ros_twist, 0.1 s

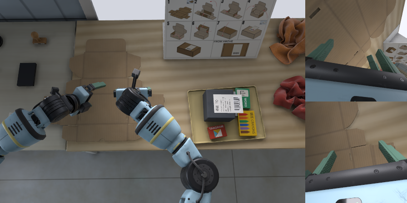R 721 -136 85, 48 2 -88, 3 -100 -1, 110. L 701 18 83, 46 -43 -78, 52 -58 63, 110. Base. Camera 412 -213 1023, 27 0 -96, -1 -100 0

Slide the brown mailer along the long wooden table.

right_twist: {linear: {x: -0.032, y: -0.016, z: -0.005}, angular: {x: 0.13, y: 0.31, z: -0.35}}
right_gripper: {position: 0.110}
left_twist: {linear: {x: 0.000, y: 0.000, z: 0.000}, angular: {x: 0.00, y: 0.00, z: 0.00}}
left_gripper: {position: 0.110}
cmd_vel: {linear: {x: 0.000, y: 0.000}, angular: {z: 0.00}}
